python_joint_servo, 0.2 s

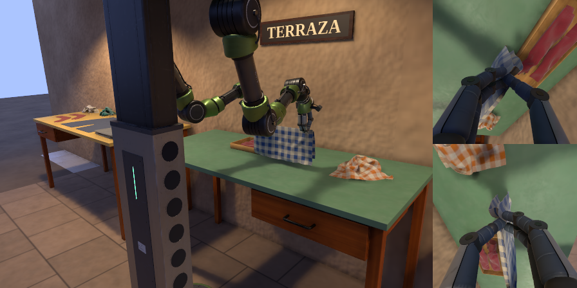R joints -10 18 94 -10 -63 -168, 666 -140 1010, 17 0 -99, -99 3 -17, 0, tips 0 -7 146, 12 4 147, -12 4 147. L joints -12 20 92 -26 -70 -141, 667 150 1011, 16 0 -99, 89 43 15, 0, tips 0 5 145, 12 -5 147, -12 -5 147. Torso joints 730. Base. Camera -668 -882 1355, 68 69 -26, 70 -71 -4
right.servo_j([-0.173, 0.311, 1.646, -0.169, -1.104, -2.933])
right.gripper.move(0.000)
right.move_thumb(0.000, -0.007, 0.146)
right.move_index(0.012, 0.004, 0.147)
right.move_middle(-0.012, 0.004, 0.147)
left.servo_j([-0.206, 0.343, 1.606, -0.456, -1.221, -2.469])
left.gripper.move(0.000)
left.move_thumb(0.000, 0.005, 0.145)
left.move_index(0.012, -0.005, 0.147)
left.move_middle(-0.012, -0.005, 0.147)
torso.move(0.730)
base.move(0.000, 0.000, 0.000)

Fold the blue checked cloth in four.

right.servo_j([-0.164, 0.377, 1.547, -0.166, -1.064, -2.934])
right.gripper.move(0.001)
right.move_thumb(0.000, 0.014, 0.134)
right.move_index(0.012, -0.010, 0.139)
right.move_middle(-0.012, -0.011, 0.139)
left.servo_j([-0.195, 0.408, 1.505, -0.457, -1.180, -2.460])
left.move_thumb(0.000, -0.014, 0.135)
left.move_index(0.012, 0.010, 0.139)
left.move_middle(-0.012, 0.010, 0.139)
